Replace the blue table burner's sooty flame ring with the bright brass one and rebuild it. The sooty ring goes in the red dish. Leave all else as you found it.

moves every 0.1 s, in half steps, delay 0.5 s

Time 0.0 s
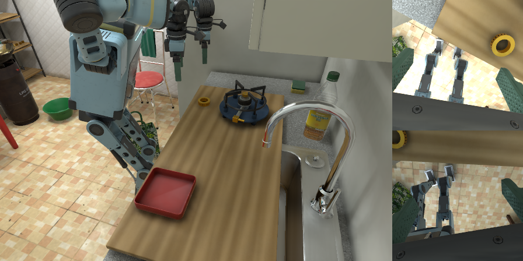C538 R485605468500600500497500400110e430536416 L511618534500600499498499400110e483545604

hold
B500499499
B500497498
B499494496
B498490494
B498486492
B498483491
B497481489
B496478487
B496476485
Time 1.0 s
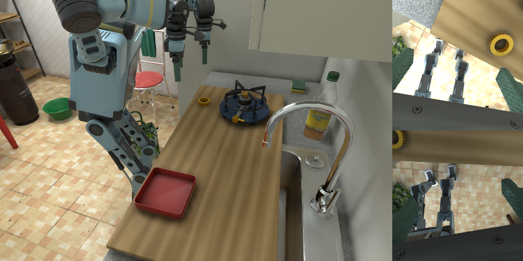C538 R484605465500600500496500400110e428536414 L510618530500600499497499400110e483545600

B496473484
B495471482
B495468481
B495467480
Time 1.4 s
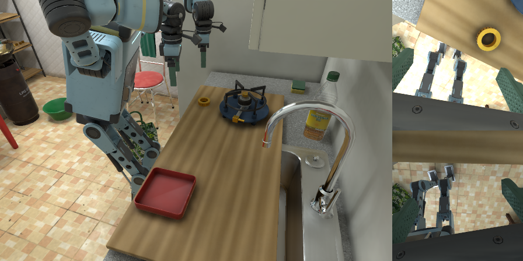C538 R481605456500600500493500400110e422536405 L509618520500600499494499400110e484545589

B495465479
B494464478
B494463478
B494462477
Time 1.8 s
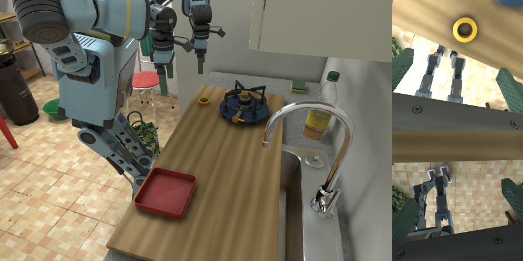C538 R473605437500600500488500401110e413536391 L505618500500600499488499401110e484545572

B493461477
B493461477
B494462477
B494462477
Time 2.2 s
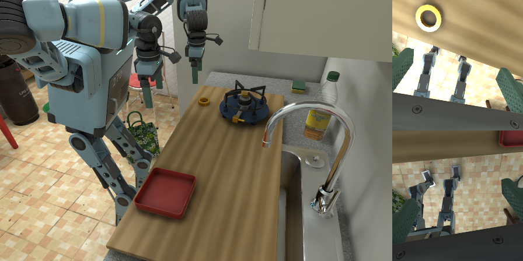C538 R464605420500600500482500402110e400536375 L500618481500600499483499402110e483545551

B494462477
B494463478
B494464478
B494466480
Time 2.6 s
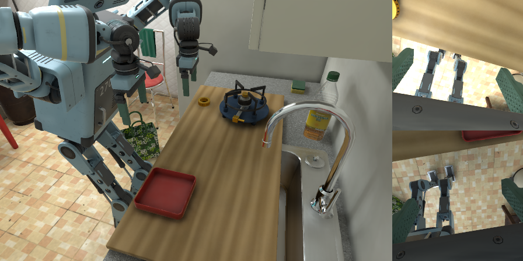C538 R452605399500600500475500403110e385536359 L492618457500600499476499403110e480545529

B495468481
B495470481
B496472482
B496474484
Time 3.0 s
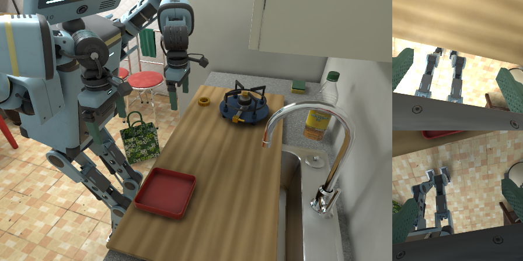C538 R439605379500600500468500405110e369536344 L483618435500600500469499405110e476545507

B496476486
B497479488
B497482489
B498485491
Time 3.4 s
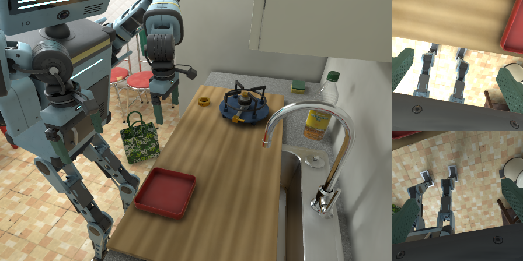C538 R427605364500600500463500407110e356536333 L474618416500600500464499407110e472545490

B498488493
B499491495
B499494496
hold
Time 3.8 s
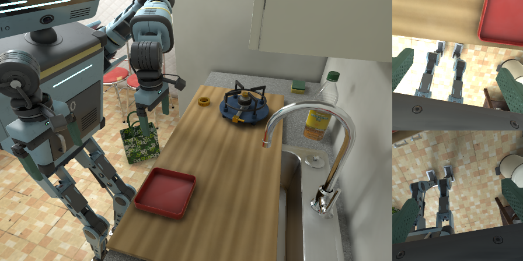C538 R418605353500600500459500409110e346536326 L467618403500600500460500408110e468545478

hold
hold
L510502511500498500460
L521504521500494500460
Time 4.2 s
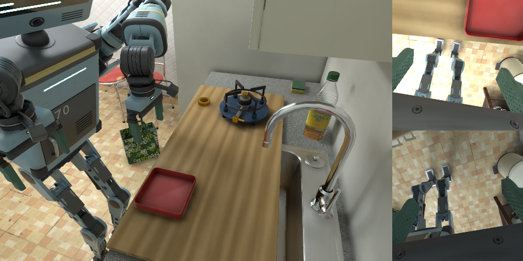C538 R413605348500600500457500410110e341536323 L463618397500600500458499409110e466545472

L540504541500488500460
L557506561500484500460
L568506571500482500460e517502564
L571508573500482500470e515504563
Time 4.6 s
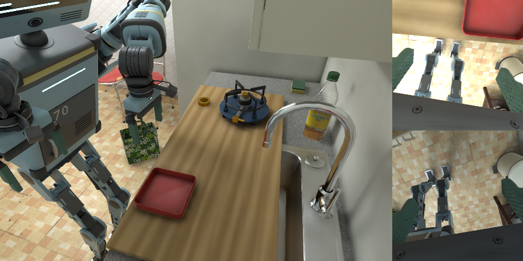C538 R413605348500600500457500410110e341536323 L464618397500600499458499409110e467545473

L570508571502482500500e512506561
L568508571502482500500e510508559
L568510571500482500500e517524564
L571510573500482500500e521536564
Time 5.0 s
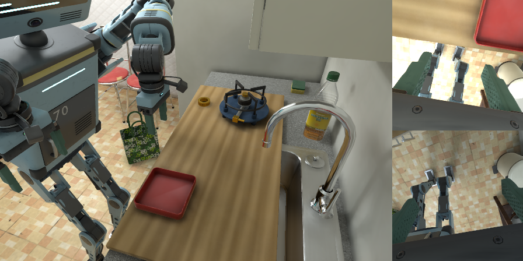C538 R413605348500600500457500410110e341536323 L473619408500600499467499406053e470546485

L571510575502480500500
L571510573502480500500
L568510571502482500500e511536551
L568510571500482500500
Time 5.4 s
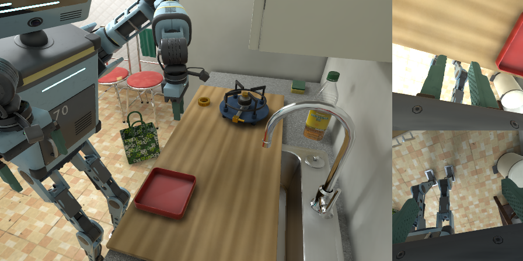C538 R413605348500600500457500410110e341536323 L491621425500600499482499402030e474549499

L571512575500480500500
L571510573502480500500
L568510571502482498500
L568508571502482498500e504530530
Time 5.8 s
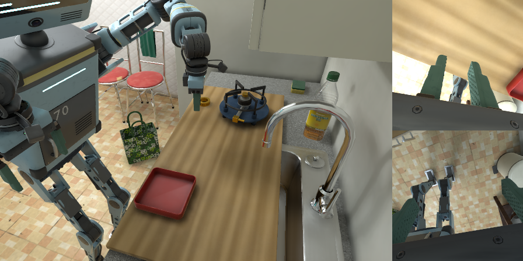C538 R413605348500600500457500410110e341536323 L504623439499600500494500400030e476556511

L569508573500482500500
L569510573500482500500
L568506569500482500500
L561506564502482500500
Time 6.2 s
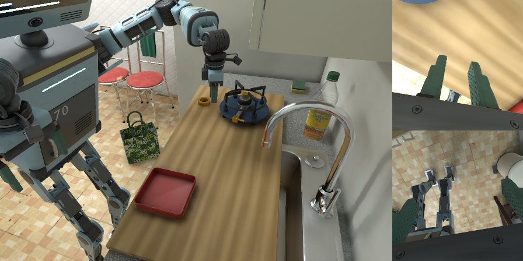C538 R413605348500600500457500410110e341536323 L520625455499600500509500400030e477562519

L545504546502486500500
L528504528
L512502512500498498500
hold
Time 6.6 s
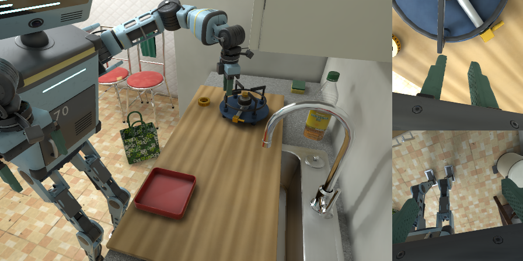C538 R413604348500600500457500410110e341536323 L535627471500600499522500403030e478568522

hold
hold
hold
hold
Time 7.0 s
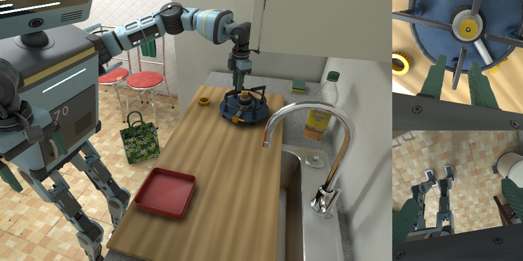C538 R413605348500600500457500410110e341536323 L544628480499600500530500405030e479570522

L500500498
hold
hold
hold
L505510491500498500500
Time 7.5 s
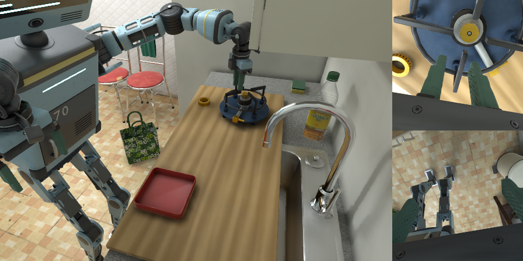C538 R413605348500600500457500410110e341536323 L544628480500600500531500405030e479570522

L510518484
L507526489
L502530498
L500526502500502500500
L500518502500504500470
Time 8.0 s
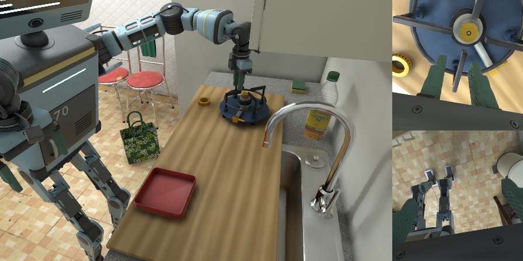C538 R413605348500600500457500410110e341536323 L545629479500600500531500405030e480570521

L500508500500500500500
L500502500502496500500
hold
hold
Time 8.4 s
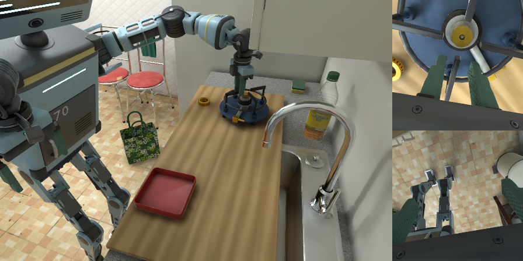C538 R413605348500600500457500410110e341536323 L545634478500600500531500405030e481573520

L500488500e499488494
L500474498
L502448498500498500500
L499430496
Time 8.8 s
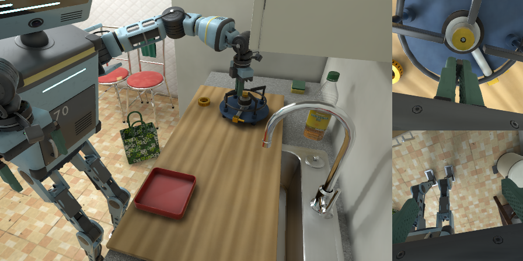C538 R413605348500600500457500410110e341536323 L545635478500600500531500405007e481573520

L491428491
L475440483
L455454468
L437462452
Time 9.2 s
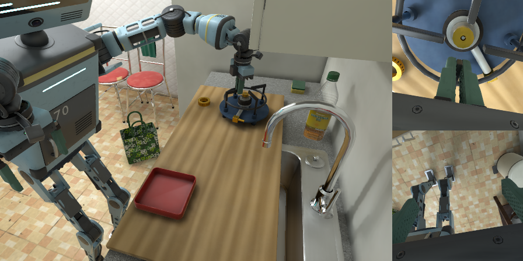C538 R413605348500600500457500410110e341536323 L546630478499600500532501405007e480571518

L426472446500502498500e482468515
L422480444e484470512
L419488443500500498500e489480508
L421496442e492484501
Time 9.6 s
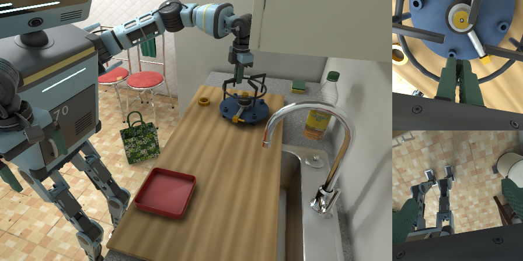C538 R413605348500600500457500410110e341536323 L540618474499600500532500405007e478565520

L422506444e495484493
L421512442e495484491
L422522444e500488482
L428528447e503492477
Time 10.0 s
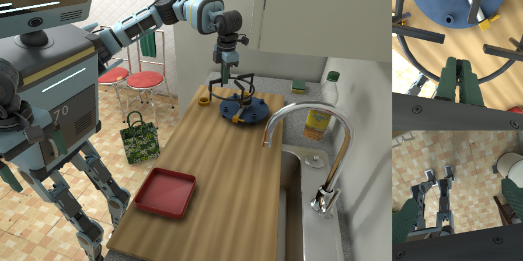C538 R413605348500600500457500410110e341535323 L521614460500600500532500405007e475559522

L446542463e507502479
L469552478e510512486
L487566492e513522492
L498574498e513526494
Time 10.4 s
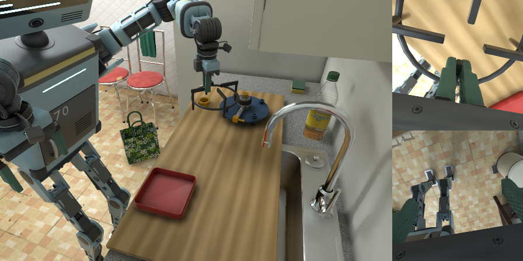C538 R413604348500600500457500410110e341536323 L504618448500600500532500405007e474556520

L500572502e515526490
L500554500e509518493
L500530498
L498520502500500498523
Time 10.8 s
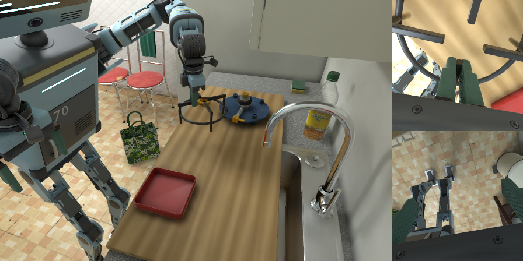C538 R413604348500600500457500410110e341535323 L497631444499600500532500405007e476559517

L500506500500500498500
hold
hold
hold
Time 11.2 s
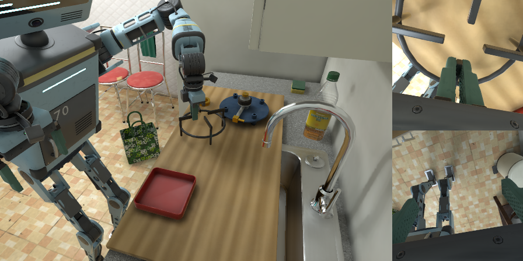C538 R413605348500600500457500410110e341536323 L497642444499600500532501405007e479564515

hold
hold
hold
L500488500
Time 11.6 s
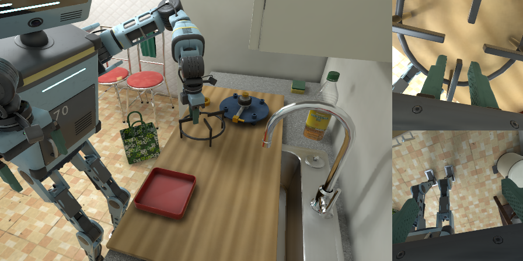C538 R413605348500600500457500410110e341536323 L497643444500600500532500405030e479564515

L500476500
L500468500
L502466502500500500507
L513470508500502500500
L527476517500504500500
L547482532500506502500
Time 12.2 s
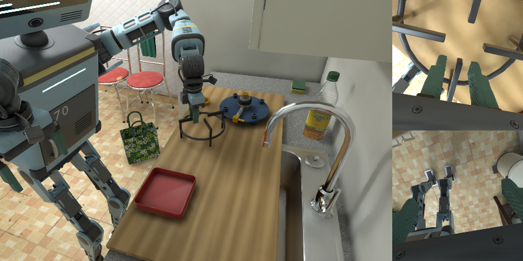C538 R413605348500600500457500410110e341536323 L497640444500600500532500405030e479563515

L567486545500508502500e499510520
L576492550500510500500e499510518
L576494550500510500500e502510512
L574498550502510500500
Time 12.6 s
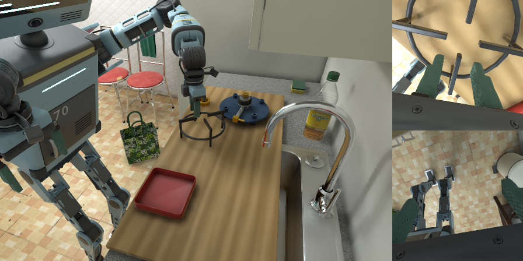C538 R413605348500600500457500410110e341536323 L500634446500600500531500405037e478562518

L574498550502510500500
L574500550500510500500
L573502548500510500500
L573502548500510500500
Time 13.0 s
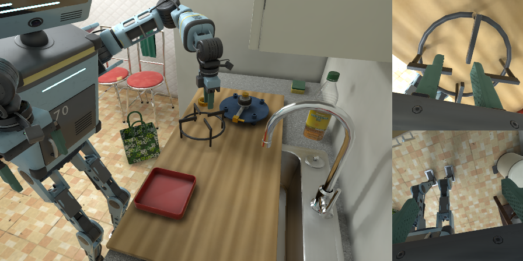C538 R413605348500600500457500410110e341536323 L518632457499600500523500403037e477564521

L575502548500510500500
L573504548502510500500
L571506547502510498500
L553504535500508498500
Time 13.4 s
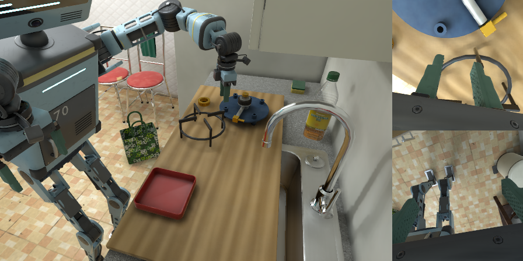C538 R413605348500600500457500410110e341536323 L534632468499600500515500401037e479568521

L533502522
L516500510500502500500
hold
L502500500
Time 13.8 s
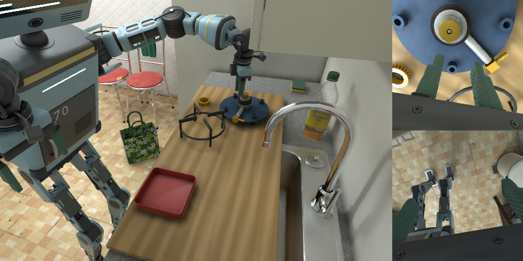C538 R413605348500600500457500410110e341536323 L549632477499600500509500400037e482574515

hold
hold
L500514502
L502526502
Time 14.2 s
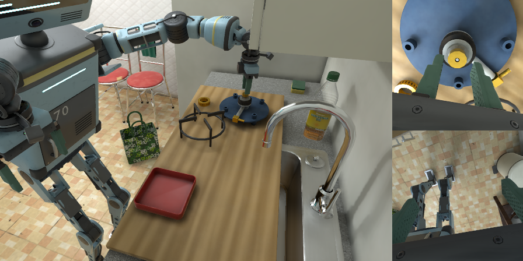C538 R413605348500600500457500410110e341536323 L553632480499600500506500400037e483576512

L502526502500502500500
L502518500500506500463
L500510500500502500500
L500502500500496500500
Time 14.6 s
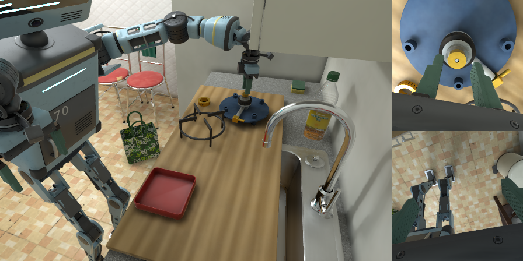C538 R413605348500600500457500410110e341536323 L554633480500600500506500400037e483576512

hold
hold
hold
hold
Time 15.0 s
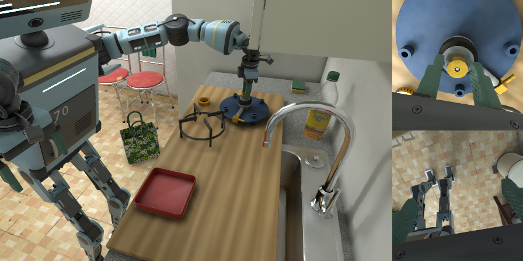C538 R413605348500600500457500410110e341536323 L554638481500600500505500400025e484579512

hold
hold
L498498500
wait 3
L498498500500470498500e500490500
L498498500502440498500
L498498500502416498500
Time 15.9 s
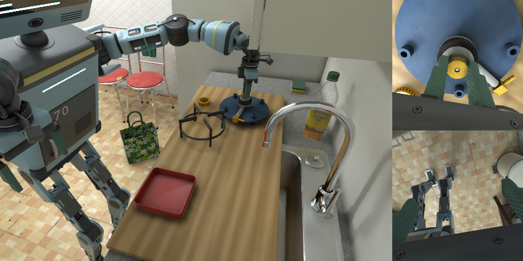C538 R413605348500600500457500410110e341536323 L554638481499600500505500400025e484578512

L498498500502398500500
L500498500502390500500
L500498498502390498500
L500498498502390498500e497486494
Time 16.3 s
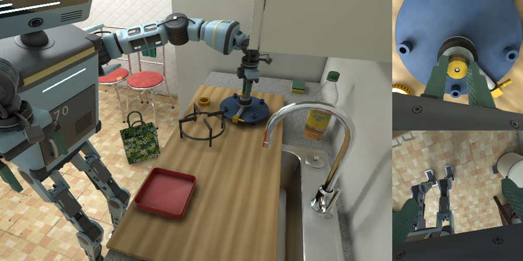C538 R413604348500600500457500410110e341536323 L554638481500600500526500404025e483577512

L502498498502390498500
L502498498502392498500
L502498498501394496500
L504498497501396496500
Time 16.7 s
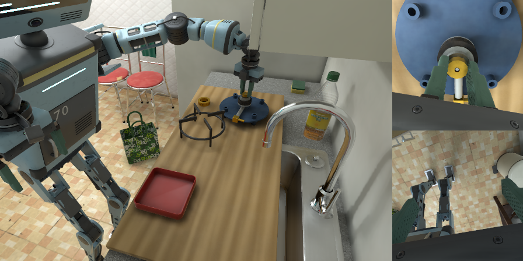C538 R413605348500600500457500410110e341536323 L554638481500600500588500452024e483577511

L504498497501396496500
L506498497501394496500
L506498497501394496500
L506498499501394496500e501506506
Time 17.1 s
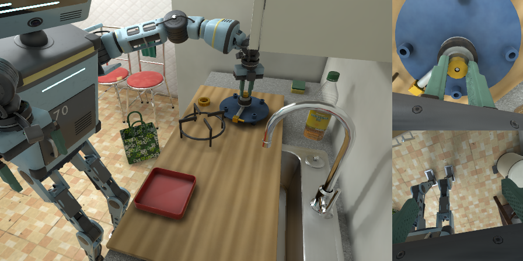C538 R413605348500600500457500410110e341536323 L553638481499600500595501531024e483575511

L506498499503396495500
L506498499503396495500
L506498499503396495500
L506498501504394497500
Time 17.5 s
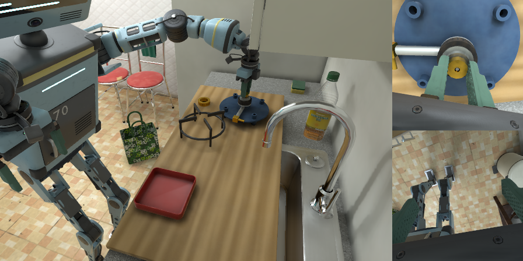C538 R413604348500600500457500410110e341536323 L553638481499600500536501593024e483574510

L506498501504390497500
L506498501504392497500
L506498503504392497500e500508502
L505498503504392497500
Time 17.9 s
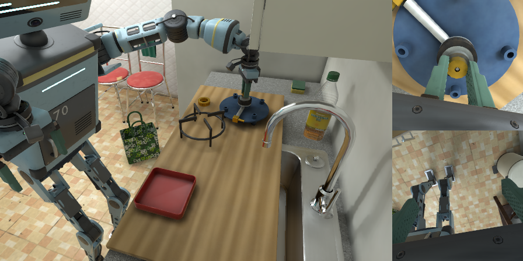C538 R413604348500600500457500410110e341536323 L553638481499600500468500595024e483574511

L505498503504392497500
L505498503504392497500
L503498504504390497500
L503498504504396497500
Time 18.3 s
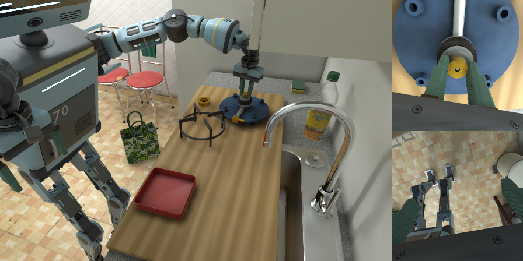C538 R413605348500600500457500410110e341536323 L553638480499600500409499541024e483575510

L503498504502416498500e501506506
L501498504502442498513
L501498504502472498500e501508508
hold
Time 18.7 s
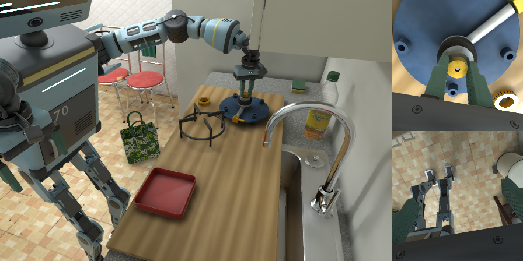C538 R413605348500600500457500410110e341536323 L554638480499600500412499453024e483574510

L500502500
hold
hold
hold
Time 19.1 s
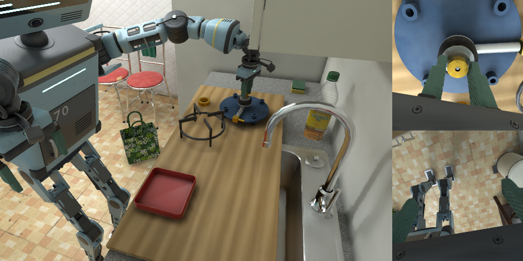C538 R413604348500600500457500410110e341536323 L554637481500600500434500425037e483576511

L500500500500542500500
L500500500500584502500
L498500500498602502500
L498500500498608502500
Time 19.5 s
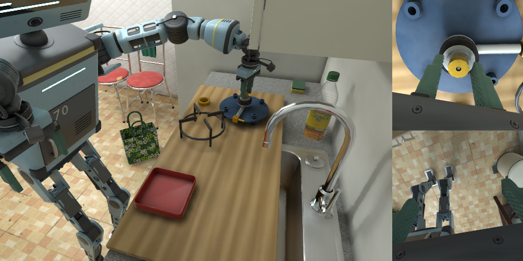C538 R413605348500600500457500410110e341535323 L554637481500600500434500425037e483576511

L498500500498610502500
L500500500498610502500
L500500500498612500500
L500500500498610500500
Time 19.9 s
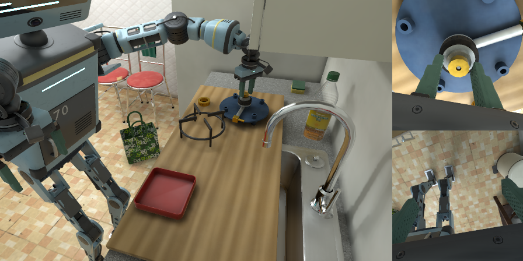C538 R413605348500600500457500410110e341535323 L554637481500600500406500467037e483577512

L500500500500610502500
L500500500500608502500
L500500498498610502500e498498500
L498500500498610502500
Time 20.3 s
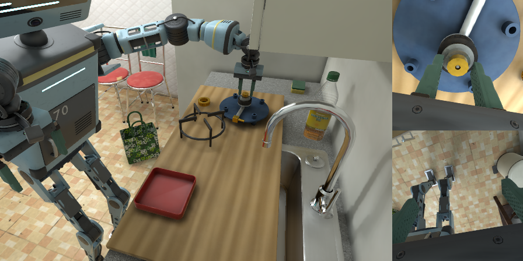C538 R413605348500600500457500410110e341535323 L553637481500600500418500557037e483578513

L500500500498610500500
L500500502498610500500
L500500502500610502500
L500500500500610502500
